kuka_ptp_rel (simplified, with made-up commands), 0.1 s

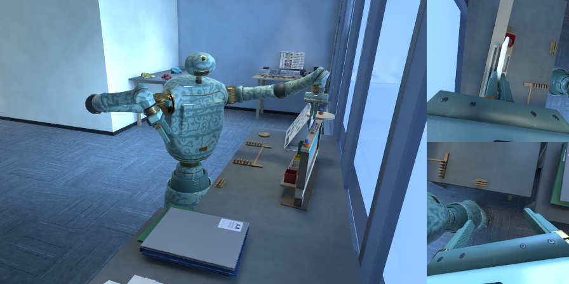R joints 87 104 -54 136 146 -91 4, 349 -329 310, 25 40 -88, 84 -54 0, 110. L joints 112 42 -71 56 141 -127 2, 638 337 362, 15 -30 -94, -87 -49 2, 4. Torso joints 236. Base. Camera 1466 -910 744, -75 56 -35, 60 80 2

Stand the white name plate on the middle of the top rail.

L: PTP_REL {A1 0.19, A2 -0.75, A3 0.15, A4 -2.17, A5 -0.31, A6 -0.41, A7 -1.17}
L: GRIP(0.4)
